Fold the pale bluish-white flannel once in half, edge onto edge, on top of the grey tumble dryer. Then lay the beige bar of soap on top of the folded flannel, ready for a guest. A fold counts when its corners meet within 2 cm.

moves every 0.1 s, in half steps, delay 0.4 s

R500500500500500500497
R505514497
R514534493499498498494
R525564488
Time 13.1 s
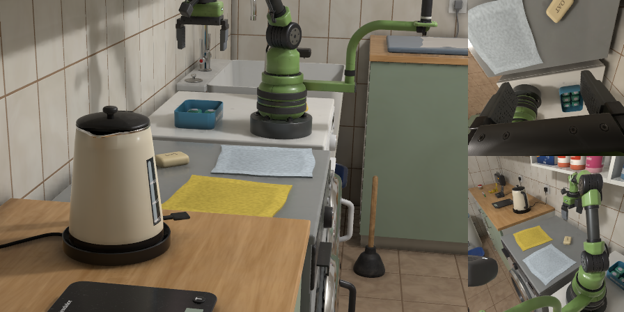C516 R482575728500600500402500518094

R532588484499496498494
R538606482501494497500
R540614481500494496496
R541616480
R540618481498496496495
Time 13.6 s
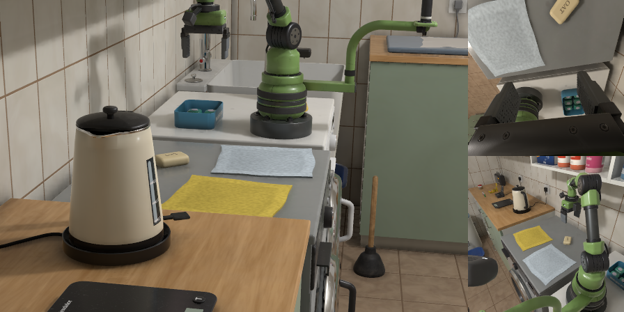C516 R484582727501600500401501517079

R536618483498496496500
R532618484
R527616487499496498500
R523610489
R516594492
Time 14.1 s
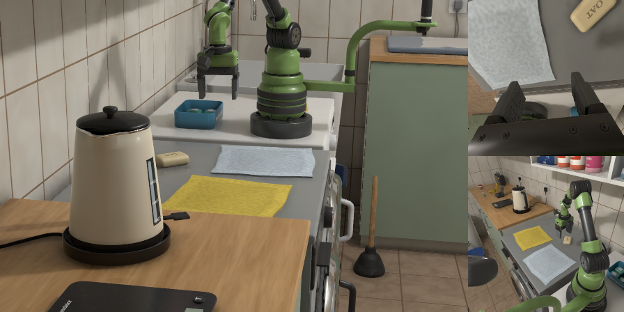C516 R493607722503600500401503513070

R509574496
R504548498
hold
hold
hold
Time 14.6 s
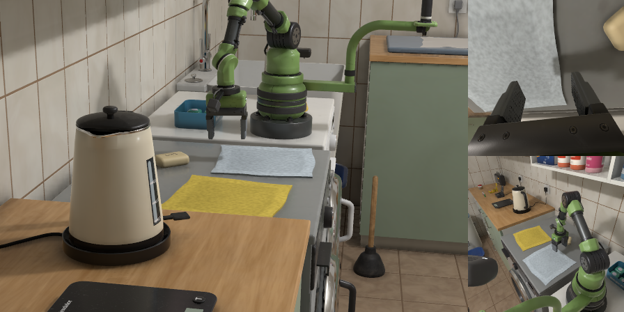C516 R498630720504600500401504511070

R500504500
R500520500
R498540501
R498548501
R500542500500500500484
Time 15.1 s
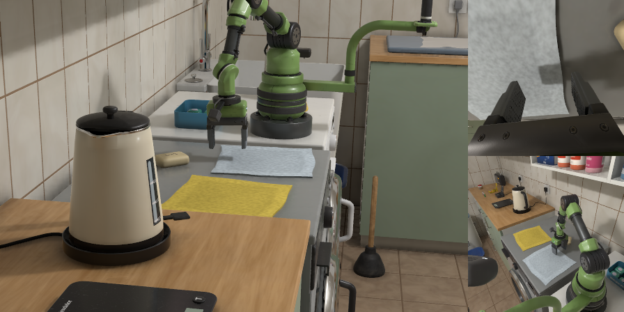C516 R498635720504600500401504511070

R506526499
R513512498500500500483
R517504498
R519504498500500500490
R521502499500500500490
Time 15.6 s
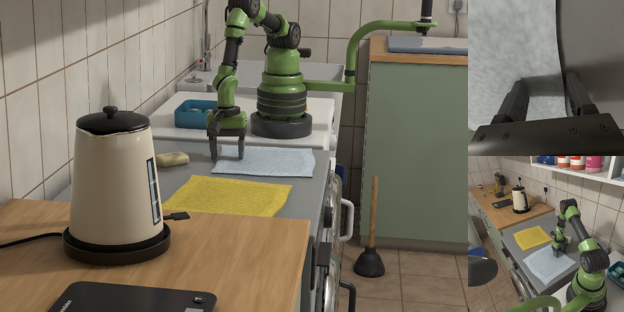C516 R498642720504600500401504511054

R521502499500500500490
R521502499500498500490
R520502499500498500490
R520502499500500500490
R520502499500500500494
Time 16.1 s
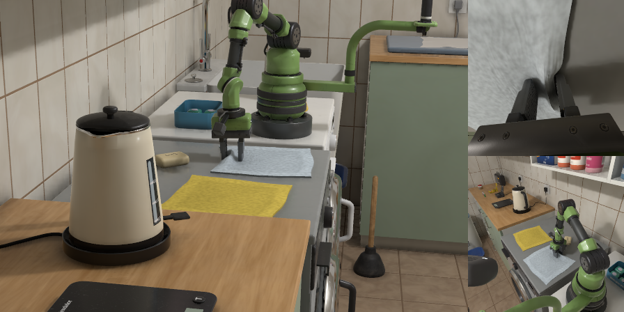C516 R502643719505600499401505511021

R515502499500500500494
hold
hold
hold
hold
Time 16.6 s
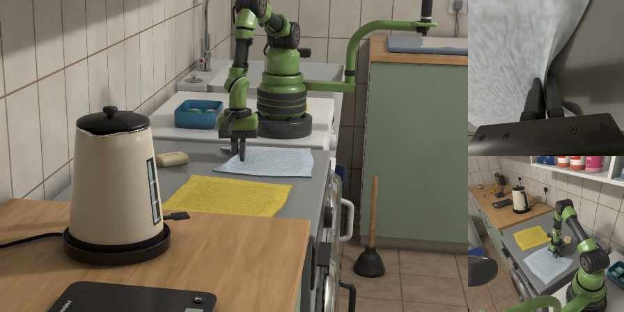C516 R506643719505600499401505510006

R503498501501500502500
R504492500502500504500
R515478499503500512500
R528464498503500521490
R544450494502500528500
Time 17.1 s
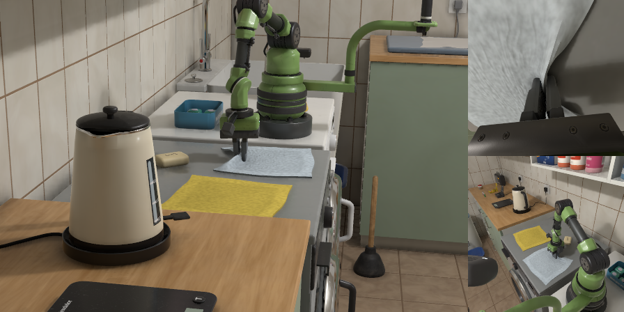C516 R506643719505600499401505510006

R556444493501500530500
R565450493501500530500
R573462494503502530500
R577482494503502530500
R581500492503502530500
